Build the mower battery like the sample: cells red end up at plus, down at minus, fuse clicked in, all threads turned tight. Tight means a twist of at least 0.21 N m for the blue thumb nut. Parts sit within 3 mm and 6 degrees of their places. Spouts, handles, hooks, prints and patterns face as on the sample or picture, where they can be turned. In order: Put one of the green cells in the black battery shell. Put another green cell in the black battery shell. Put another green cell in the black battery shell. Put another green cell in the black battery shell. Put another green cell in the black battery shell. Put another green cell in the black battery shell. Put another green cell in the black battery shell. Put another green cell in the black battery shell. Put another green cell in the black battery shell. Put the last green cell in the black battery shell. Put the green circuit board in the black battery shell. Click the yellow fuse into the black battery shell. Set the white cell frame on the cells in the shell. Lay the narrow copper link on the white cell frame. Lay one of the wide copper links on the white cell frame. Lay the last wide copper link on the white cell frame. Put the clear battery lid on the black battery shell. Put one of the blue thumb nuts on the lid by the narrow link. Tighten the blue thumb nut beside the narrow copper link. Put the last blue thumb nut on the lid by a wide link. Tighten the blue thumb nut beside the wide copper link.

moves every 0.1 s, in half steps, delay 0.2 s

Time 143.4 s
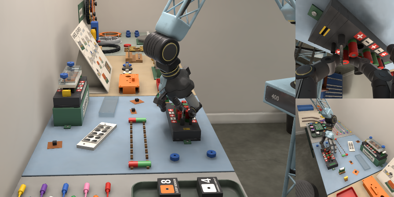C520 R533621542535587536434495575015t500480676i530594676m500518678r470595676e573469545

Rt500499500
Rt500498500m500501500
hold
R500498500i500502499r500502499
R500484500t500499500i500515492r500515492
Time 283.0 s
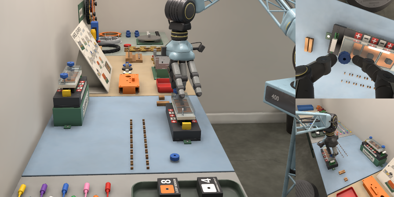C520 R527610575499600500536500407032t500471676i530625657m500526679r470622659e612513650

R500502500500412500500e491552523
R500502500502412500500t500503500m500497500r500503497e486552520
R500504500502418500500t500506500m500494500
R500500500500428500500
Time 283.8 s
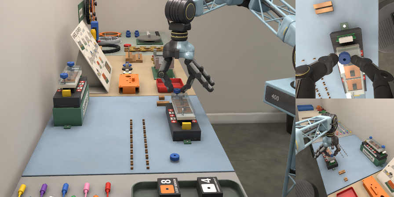C520 R527610576499600500598501482024t500475677i530625657m500523679r470621660e609531658

R500500498500578500500t500512495i500493506m500482493r500493505
R500500500498584500500t500513495i500492506m500482493r500494505e509458484
R500498500500588500500i500492506r500496503
R500500500500588500500t500512496i500492506r500498501e508454480
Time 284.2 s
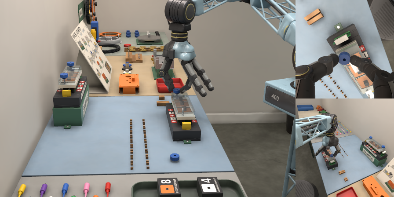C520 R527610576499600500584501445022t500476676i530618663m500521678r470612668e609526656

R500498498500588500500i500492505
R500498498498586500500i500492505e509454475
R500498498498588500500i500493504r500496503
R500500500500588500500i500492504r500494503e506452472
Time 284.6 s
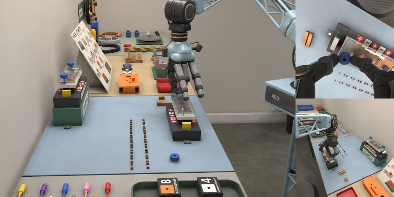C520 R527610576499600500537501407022t500476676i530608670m500521678r470608670e611516651

R500500500500588500500
R498500500500586500500i500494503r500501499
R500498500498586500500i500494503e508448463
R500498498498588500500e506452464
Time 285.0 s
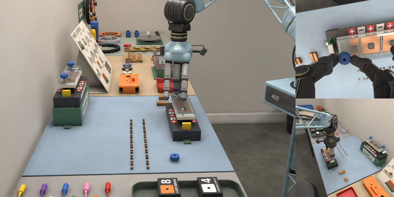C520 R527610576499600500477500403022t500476676i530600674m500521678r470599676e612506645

R500500500498588500500
R498498500500588500500e504446454
R500498500500588500500
R500500500500588500500e503450450
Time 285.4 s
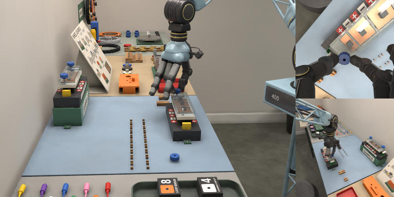C520 R526611576500600500425500434022t500476676i530595676m500521678r470603673e613495637

R500498500500586502500
R500500500500586502500e500452449
R500498500500588500500
R500498500498588500500e498456445
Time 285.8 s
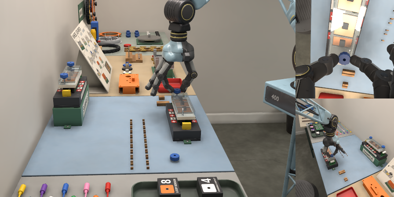C520 R526610576499600500401499488022t500476676i530595676m500521678r470603673e613484627

R500498500500588500500
R500500500500586502500e498460439
R500500500500586500500
R500498502500588500500e499466441
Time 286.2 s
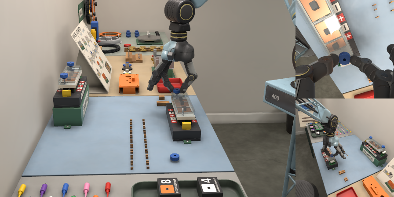C520 R526610576500600500412500548022t500476676i530595676m500521678r470603673e612474615

R500500502500588500500
R500500500500588502500e495470444
R500498500500586502500
R500500500500586500500
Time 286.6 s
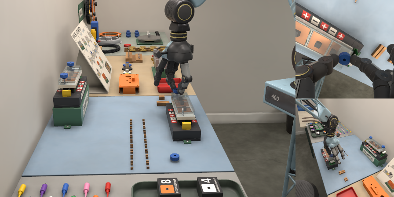C520 R526611576500600500456500590022t500476676i530595676m500521678r470603673e612467603

R500500500500588500500e494480448
R502498500500588500500
R502500500500588500500e494484458
R502500500500586500500t500509497m500487495r500504498
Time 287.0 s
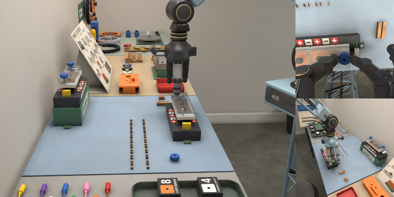C520 R526611576499600500515500599022t500476676i530595676m500521678r470603673e610463592

R502500500500586500500t500503499m500495499r500501499
R502498500500586500500t500499500m500501500r500500499e495490462
R500500500502582500500r500499501
R500500500500574500500t500499500r500496503
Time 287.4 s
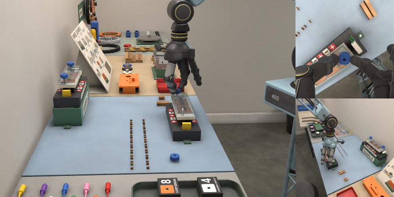C520 R527611576499600500569501572023t500475676i530595676m500521678r470604673e609460583

R500500498500546500500t500499500m500501500r500498502
R500500500500518500500t500497500i500504498m500503500r500502499
R500500502m500504500
Rm500503500
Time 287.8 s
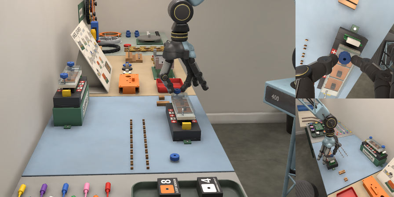C520 R527611576499600500593501538027t500473676i530595676m500523678r470602674e608458577

Ri500514492r500510493
R500498500500484500500i500516490r500508495e503502512
R500498500500458500500i500516490r500513490
R500498502500432500500i500514490r500509493
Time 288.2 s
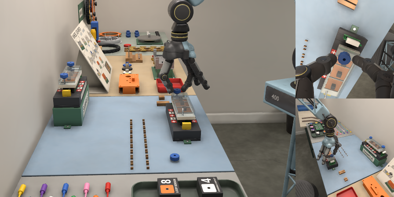C520 R527611576499600500592501538032t500471676i530604672m500526678r470608670e608458577

R500498500500418500500i500511492r500508493e507508531
R500500500500414500500i500508493r500508493
R500500502500414500500r500507494e507512541
R498500500500414500500i500502498
